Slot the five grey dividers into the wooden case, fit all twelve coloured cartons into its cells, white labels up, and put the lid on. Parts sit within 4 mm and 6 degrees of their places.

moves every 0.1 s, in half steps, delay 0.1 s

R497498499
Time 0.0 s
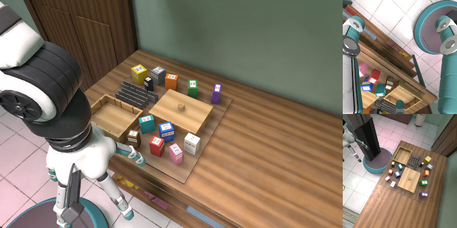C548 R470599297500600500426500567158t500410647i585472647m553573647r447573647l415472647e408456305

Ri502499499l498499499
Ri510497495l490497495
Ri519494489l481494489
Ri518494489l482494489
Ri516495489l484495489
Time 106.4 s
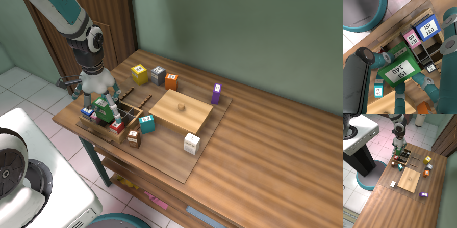C548 R445629380492600505550499587041t500472646i596469642m516523646r484523647l410471645e441483320

Rm499493498r501492497l501500500
hold
hold
hold
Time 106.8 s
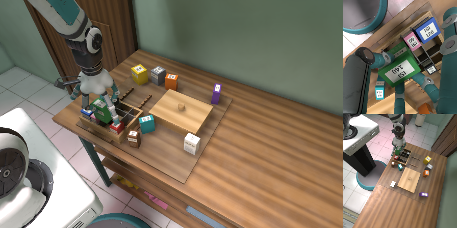C548 R445629380491599505550500587040t500472646i596469642m517523646r483522646l411471645e441483320

R506518501494500506500
R511538502492498513500
R509538503493498512500
R504526499497500507500
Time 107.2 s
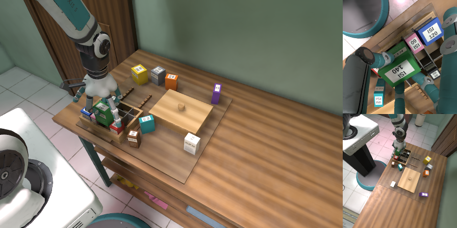C548 R446635381485599500549507587040t500472646i596469642m517523646r483522646l411471645e445487328

R502516496
R502510496
R504504499
R507502500
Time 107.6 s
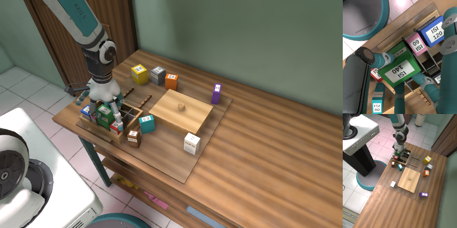C548 R447639381484599500549508587040t500472646i596469642m517523646r483522646l411471645e446489331

R502504496502500496500
R494506494505500489500
R490510492506500487500
R490514492505500489500
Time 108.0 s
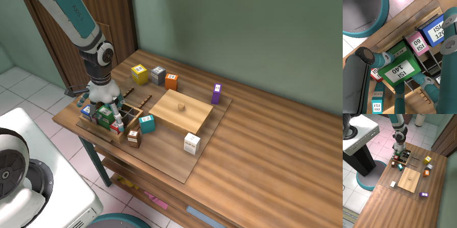C548 R446641381490599503549503587040t500472646i596469642m517523646r483522646l411471645e444489331

R494520494503500493500
R498524497
R501522497
R501516497
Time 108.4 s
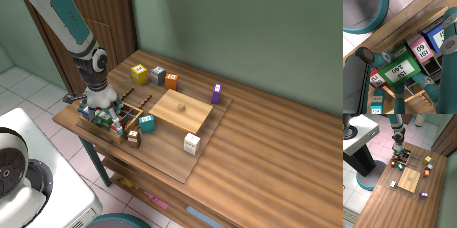C548 R445646380493600504549500587040t500472646i596469642m517523646r483522646l411471645e444491335

R501508497
R501504497
hold
hold
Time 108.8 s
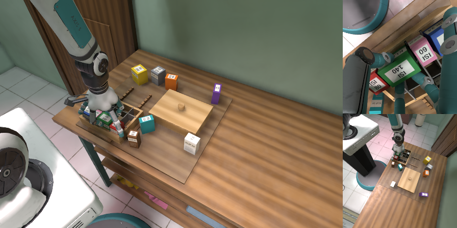C548 R445648380493600504549500587040t500472646i596469642m517523646r483522646l411471645e444492337

hold
R499498498t500505498m500497499r500496499
R499500498t500500501m500499500r501500500
R501498497t500499500m500501500r500501500
R502492496m501501500r499501500
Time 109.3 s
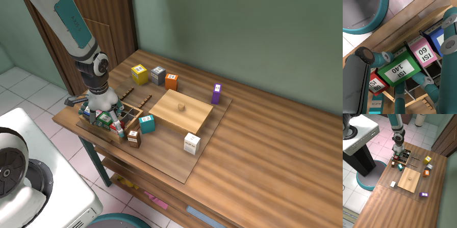C548 R445648380493600504549500587042t500470647i596469642m517523646r484523647l411471645e444492337

R507476493500498500500t500500499m501501500
R516462487500496500500t500499500m501501500r498501500
R542470472501488497500t500498500m502502500r498502500
R569486456498480494500i508497494l489496494
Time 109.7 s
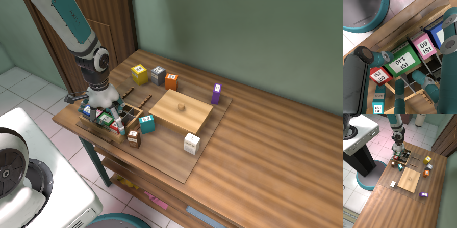C548 R450642378493600504545500589046t500469647i596469642m518525646r482525647l411471645e445488331

R585496448496472491500t500498500i512496491r499502500l487496492
R588500444496468491500i512496491l487496492
R574500453497476492500i510497492l488496491
R556498465498484494500i506498494l491497493
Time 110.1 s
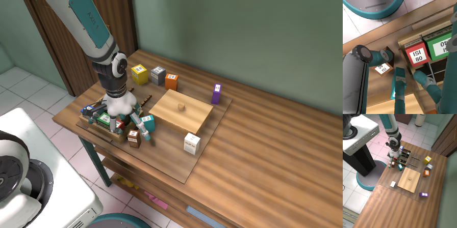C548 R468642367498600501526500596049t500467647i609465633m519526646r481526647l397467637e452487326

R530498480i504499496l493497495
hold
R501500497499500498500i504499496l497499498
Ri504499496l497499497
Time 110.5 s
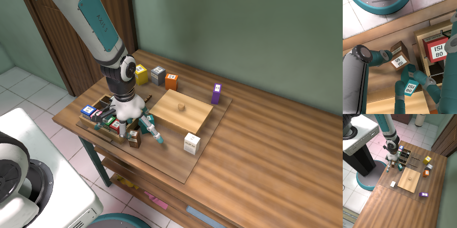C548 R472642365500600500523500597049t500467647i609465633m519526646r481526647l390464631e454487325

hold
R501500497t500502500i503499497m499499500r501498500
R501510497t500505500m497496500r503496500
R501520497t500505500
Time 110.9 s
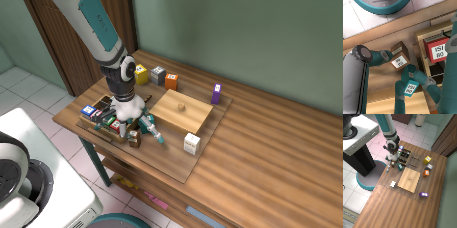C548 R472643365500600500523500597046t500469647i609465632m519525646r482525647l388463629e454488326

R501526497t500505500m497496500r503496500
R501528497t500505500m497496500r503496500
R501524497t500505500m497496500r503496500
R499516496t500505500m497496500r503496500
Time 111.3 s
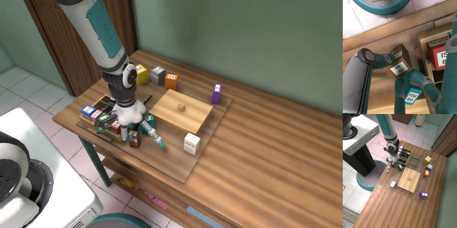C548 R472649365500600500523500597034t500475647i609465632m515521647r485520647l387463629e457491332

Rt500506500m497496500r503496500
R499500498t500502499m499499499r501498499l500500501
Rt500505497i502499498m498496498r502496497l502501502
Rt500508495i498500501m497494496r504493496l505502504
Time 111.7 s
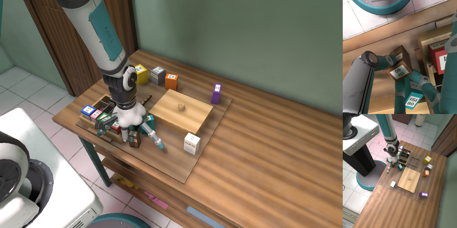C548 R472650365500600500523500597031t500477647i609465632m514520647r486519647l387463629e457492332

Rt500509495i495501504r504493496l506502505
R501494497t500509496i494502505m497493497l506502505
R501478497i496502503l506502505
R501456497i497501502l506502505
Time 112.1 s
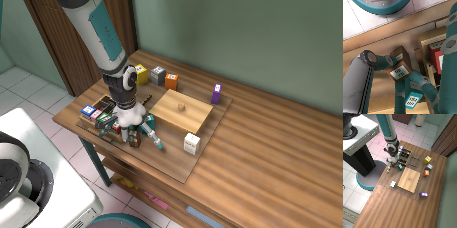C548 R472648365500600500523500597030t500477646i602467638m513519646r487519646l394466635e456491331

R499432506500502500500l506502504
R496416519500504500500l506502504
R494420552500514500500l506502504
R490436583500524500500l507502504
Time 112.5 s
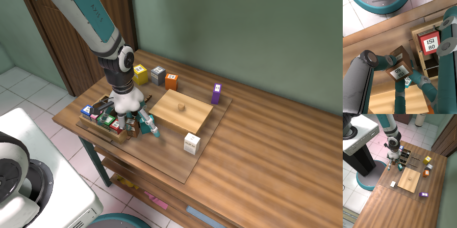C548 R471632370500600500528500596029t500477647i597468642m513519646r487519646l401468640e450484320

R488458601500530500500i503499498l507502504
R488480601500532500500r503493497l507502504
R491500580501524502500
R493510555501514502500
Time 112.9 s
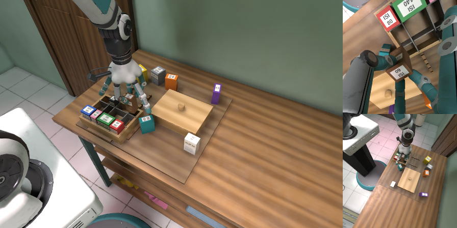C548 R468627391500600499548500588029t500477647i598468641m513519646r487519646l409470644e449487328

R498508526
hold
hold
hold
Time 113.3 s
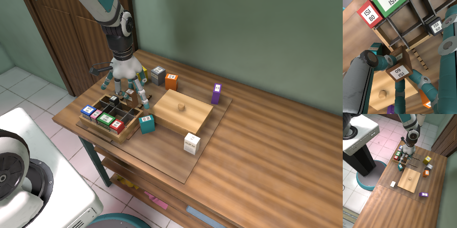C548 R468629395500600500550500587029t500477647i599468641m513519646r487519646l410471645e449489331

R494520494505500489500
R489542491509500482500
R487540492508500483500
R494526494505500489500m498493497r502493497l501500500
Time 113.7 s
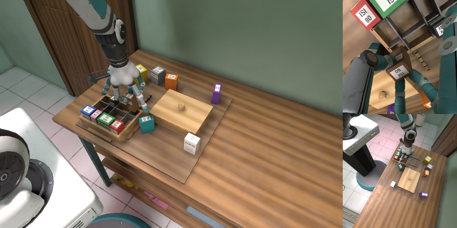C548 R467636394510599504549492587029t500477647i599468641m513519646r487519646l410471645e447490334

R498516497
R498510497
R495506496
R495502496
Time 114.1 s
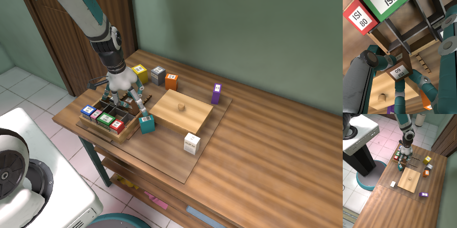C548 R466639394512599505549490587029t500477647i599468641m513518646r487518646l411471645e447492335

R502502499498500508500
R510506501496500515500
R516512502495500518500
R514516503495500518500
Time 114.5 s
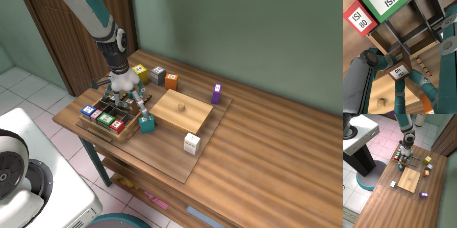C548 R467641395503600502550497587029t500477647i599468641m513518646r487518646l411471645e450494338

R510522501
R503528498499500503500
R499526496
R501518497
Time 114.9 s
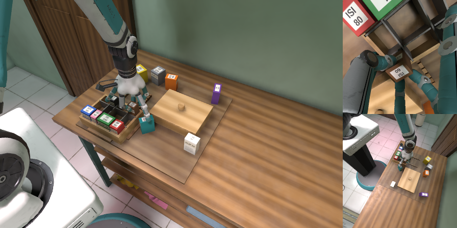C548 R468646395498600501550500587029t500477647i599468641m513518646r487518646l411471645e453498342

R501510497
R499506498t500510495r501493498
hold
hold
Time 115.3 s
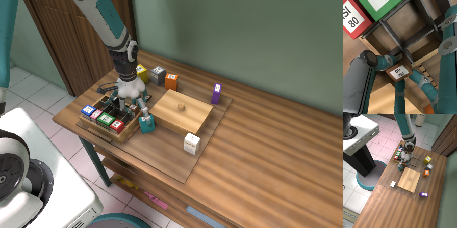C548 R468648395498600501550500587030t500477646i599468641m513519646r486518646l411470645e454499343

hold
R501500497500500500500t500505498i501500500m499496499r501496499
Rt500499500m500499500r500500499
Rm500501500r500501500
R501494497m501501500r499501500
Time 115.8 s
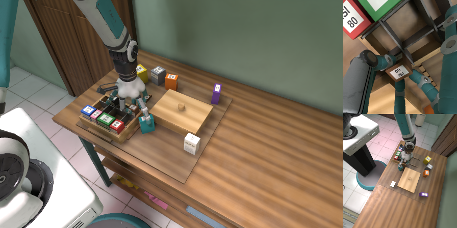C548 R468649395498600501550500587032t500475647i599468641m514519646r486519646l411470645e454499343

R501476497t500500499i499500501r499501500
R504458502t500499500m501501500r498501500
R518464519500498500500t500495500i500499500m503504500r497504500l498500499
R533482543500496500500t500492500i507498495m505507500r495507500l488497494
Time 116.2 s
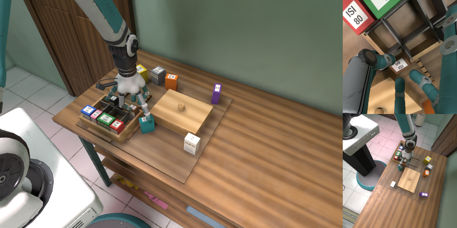C548 R470642397498600501549500587035t500474647i599468641m515521646r485521647l411470645e453496340

R550494565500492500500t500491500i510497493m506508500r495508500l487496492
R562496579499488498500i507498495r496506500l487496492
R566498586499486498500i504499496l488496491
R567498590502484499500i504499496l490497492
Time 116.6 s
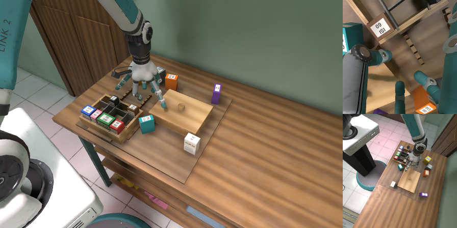C548 R482642414499600499542501591053t500465647i606465635m520528646r480528647l396466636e459505348

R570498591502484499500i506498494l492497493
R569498589502484499500i506498495
R564498582501486497500
R557496575502490496500
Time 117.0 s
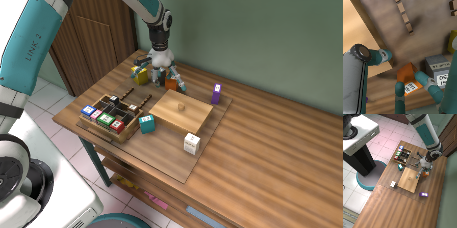C548 R497642433499600499531501595054t500465647i613463629m521529646r479529647l388463630e466520357

R544496559503492498500
R533498543
R517498522
hold
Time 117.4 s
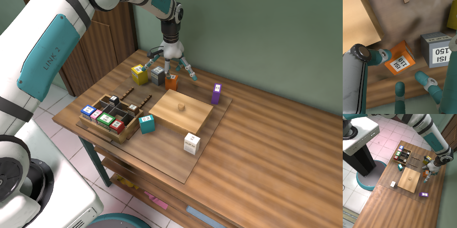C548 R504642444500600500528500596054t500465647i613463629m521529646r479529647l388463629e469530361

hold
hold
R501508497t500502500m499499500r501498500
R501520497t500505500m497496500r503496500
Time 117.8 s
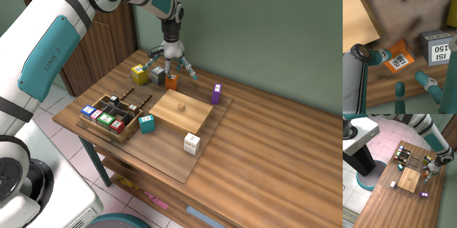C548 R504643444500600500528500596054t500465647i613463629m521529646r480529647l388463629e469530361

R501528497t500505500r503496500
R501528497t500505500m497496500r503496500
R499522496t500505500m497496500r503496500
R501512497t500505500m497496500r503496500
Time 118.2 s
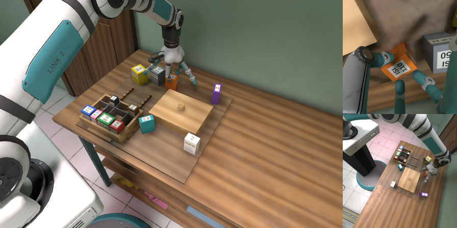C548 R504649444500600500528500596041t500473647i613463629m517524647r483523647l388463629e469534362

R501506497t500505500m497496500r503496500
Rt500503500m497496500r503496500
Rt500501500m500499500r500499500
Rt500504498m499497498r502497498l501500501
Rt500508496i497501503m497495497r503494497l504502504
R499494496t500510495i493502506m496493496r504493496l506502505
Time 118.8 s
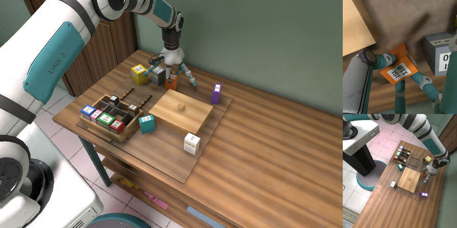C548 R504650444500600500528500596036t500475647i613463630m515522647r485521647l388463630e469535363

R499478496t500509496i493502506l506502505
R499458496500498500500i493502506r504493496l506502505
R489436483500494500500i494502505r504493497l506502505
R478424467500488500500i494502505r503493497l506502504
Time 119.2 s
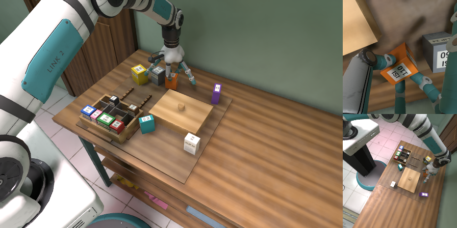C548 R504644443500600500527500596034t500476646i605466636m514521646r486521646l395466635e468528360

R458428441500472500500m497494498l506502504
R443444418500454500500l506502504
R432462406500440500500l507502504
R430476402500432500500
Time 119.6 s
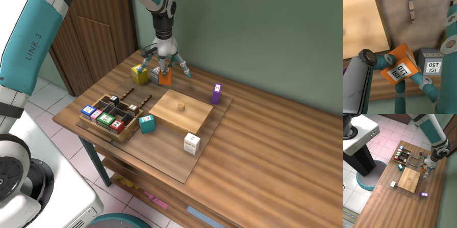C548 R494631429501600501501499600034t500475646i600467640m514521646r486521646l402468640e461507349

R431486404498428501500l506502503
R432492406497426499500l506502503
R431496404497426499500
R431496404498430501500
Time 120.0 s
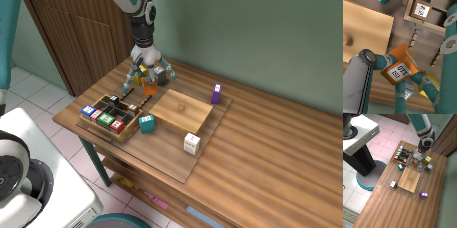C548 R479629409501600501449500586034t500475646i600467640m514521646r486521646l409470644e453494337

R434496407498438501500
R440498413498448501500
R451498429498462501500
R466498448498478501500
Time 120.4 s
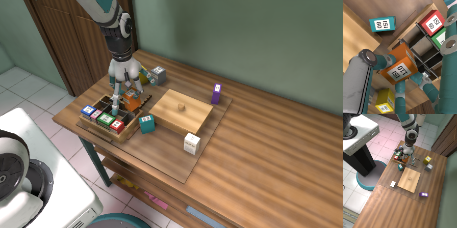C548 R465629389500600500417500556034t500475646i600467640m514521646r486521646l411471645e447486326

R481498472500490500500
hold
R501498497498500501500t500509496m498493497r502493497
hold
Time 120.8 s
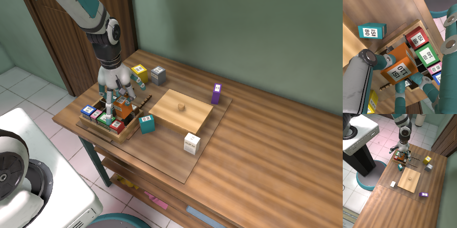C548 R461629385500600500413500549034t500475646i600467640m514521646r486521646l411471645e446485324

hold
R496520498499500491500
R491540501498500482500
R489538502499500484500
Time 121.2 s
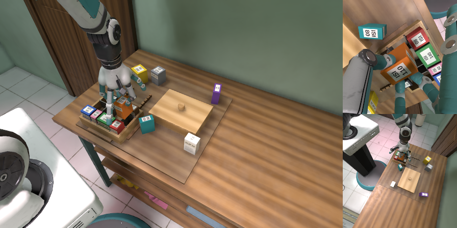C548 R461633385506600499413506549034t500475646i600467640m515521646r486521646l411471645e445487329

R494524499502500492500
R498514494
R499510496
R495506496499500498500
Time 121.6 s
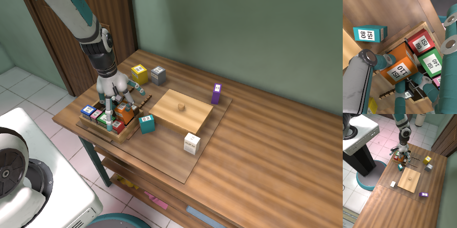C548 R460638385510599499414509550034t500475646i600467640m515521646r486521646l411471645e444489332

R492502496500500500500
R499504496499500506500
R509508496501500512500
R513510498500500514500
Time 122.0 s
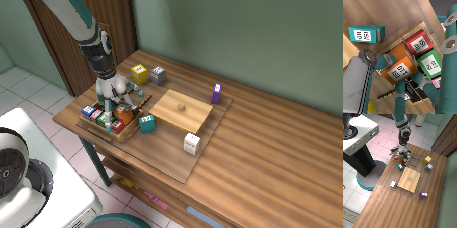C548 R460639385508600498413508549034t500475646i600467640m515521646r486521646l411471645e446490333

R514512500500500514500
R510520501
R503528498
R499526498
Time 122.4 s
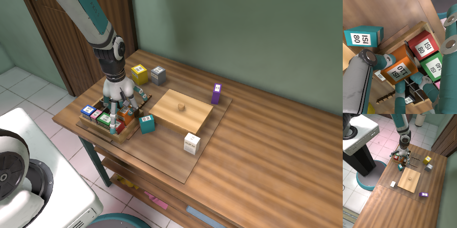C548 R462644385500600498413501549034t500475646i600467640m515521646r486521646l411471645e449493337

R498520497
R501512497r501493498
R501504497
R501500497
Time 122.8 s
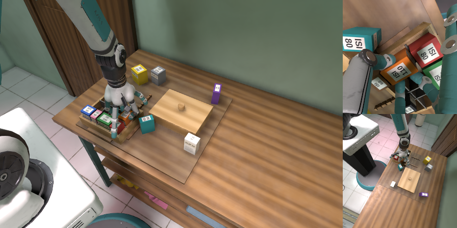C548 R462648385500600498413501549034t500475646i600467640m515521646r485521646l411471645e450495340

hold
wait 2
Rt500505498m499496499r501496499
R501500497t500500499m500499500r500499500
R501498497t500499500m500501500r500501500
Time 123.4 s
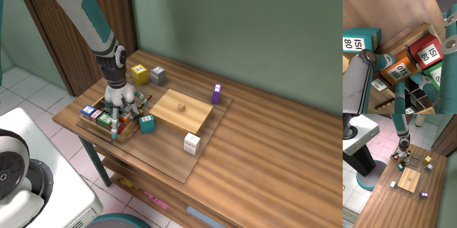C548 R462648385500600498413501549034t500475647i600467640m515521646r485521647l411471645e450495340

R502494499m501501500r499501500
R506476501t500499500
R515460504m501501500r499501500
R544466516501498502500t500495500i501500499m503504500r496504500l498500499
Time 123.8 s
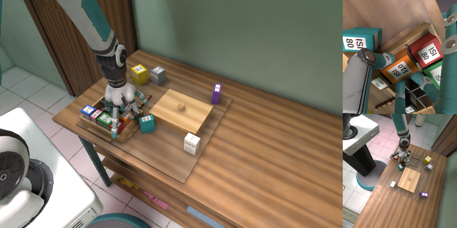C548 R462645386500600498413501549038t500473647i600467640m515522647r485522647l411471645e450493337

R574482528501496502500t500494500i507498495m504505500r496505500l488496493
R598494538500494500500m503504500l484495491
R610498547500492500500i509497493l484495490
R614498549500490500500i507498494l488496491
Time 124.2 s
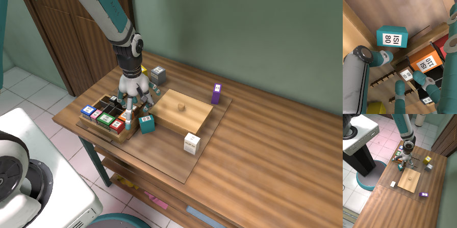C548 R480642393499600499411500546049t500467647i605466636m519526647r481526647l399467638e459497339

R615498546502488499500i506498495l492497493
R615498546501488497500l494498495
R615498546501488497500i503499497
R613498547502490499500l498500498
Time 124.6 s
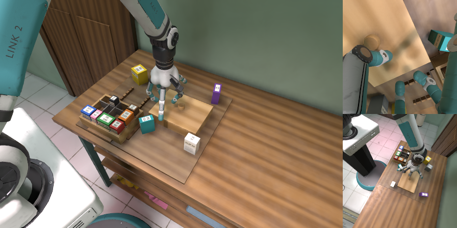C548 R505642404499600498408500538050t500467647i611464631m519527647r481527647l388464630e471507344

R615498546503490498500l499500499
R616498548503490498500
R613498547502490499500l497499497
R608498546502490499500l497499497
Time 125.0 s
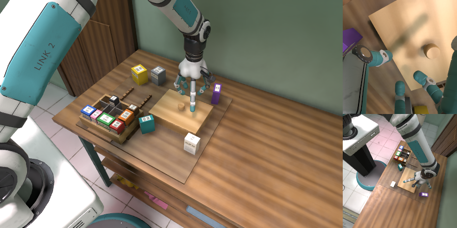C548 R533642416499600499405500530050t500467647i613463629m519527647r481527647l389464631e483522349

R600498542502492499500
R580496533
R558496522503498498500
R531496511503498498500
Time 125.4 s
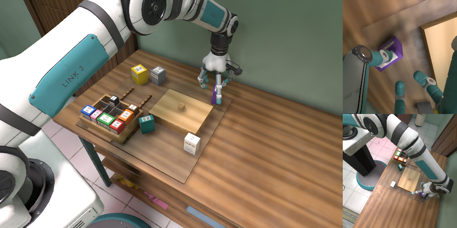C548 R551642424499600500403500526050t500467647i613463629m519527647r481527647l388464630e491540351

hold
hold
R499496498
R499500498t500502500m499498500r501498500l499499499
